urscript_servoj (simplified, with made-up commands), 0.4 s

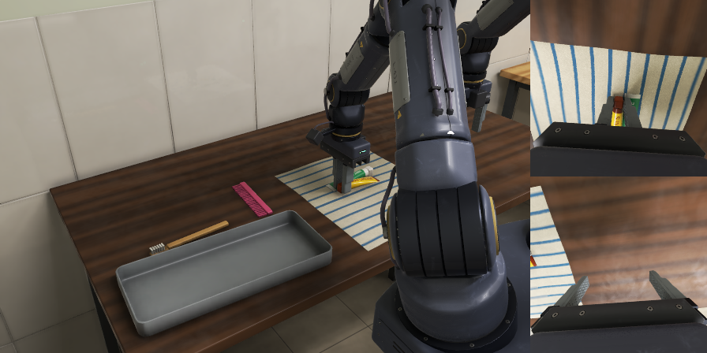R joints -24 35 -43 101 5 47 -15, 461 -279 83, 0 0 -100, 0 -100 0, 110. L joints -42 58 -32 91 11 45 107, 486 31 20, -1 0 -100, 100 6 -1, 18. Torso joints 503. Base. Camera -273 611 603, 77 -39 -51, -47 -88 -3
right: servoj([-0.4269, 0.6181, -0.7480, 1.7685, 0.0845, 0.8187, -0.2605])
right: rq_move(0)
left: servoj([-0.7332, 1.0129, -0.5506, 1.5813, 0.1969, 0.7775, 1.8651])
left: rq_move(213)
set_torso([0.503])
set_base([0.000, 0.000, 0.0000])

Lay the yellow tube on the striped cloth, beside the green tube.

left: rq_move(122)
set_base([0.000, 0.000, 0.0002])
